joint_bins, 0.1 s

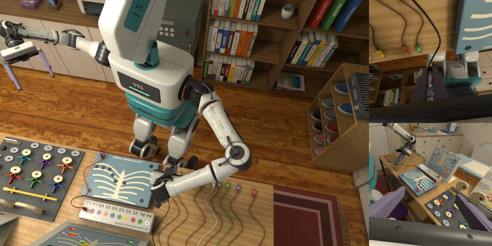R joints 139 115 -101 98 -43 100 -54, 309 -431 353, 42 79 -44, 88 -47 0, 128. L joints 100 53 -118 102 -52 90 56, 290 240 104, -64 -18 -75, 27 -96 0, 11. Torso joints 318. Base. Camera 639 459 1145, -48 -24 -84, -47 88 2

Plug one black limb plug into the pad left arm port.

128 128 128 128 128 128 128 255 141 131 131 134 126 134 130 0 128 128 128 128
